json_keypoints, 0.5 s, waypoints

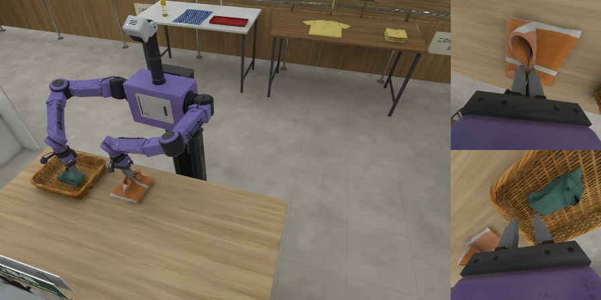R 480 -315 936, 0 1 -100, -36 -93 -1, 34. L 387 -52 902, -2 20 -98, 5 -98 -20, 9. Base. Camera 1100 763 2010, -67 -26 -70, -36 93 -1
{"right": {"points": [479.9, -315.5, 1056.4, 489.7, -289.6, 936.5, 470.2, -340.1, 936.3]}, "left": {"points": [388.5, -76.0, 1020.0, 387.2, -66.4, 899.5, 385.9, -38.0, 905.3]}, "base": [0.0, 0.0, 0.000]}

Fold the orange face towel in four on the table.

{"right": {"points": [479.6, -314.9, 1056.2, 489.4, -289.0, 936.4, 469.9, -339.5, 936.1]}, "left": {"points": [391.8, -138.5, 946.9, 390.5, -118.0, 828.0, 389.3, -93.8, 834.8]}}
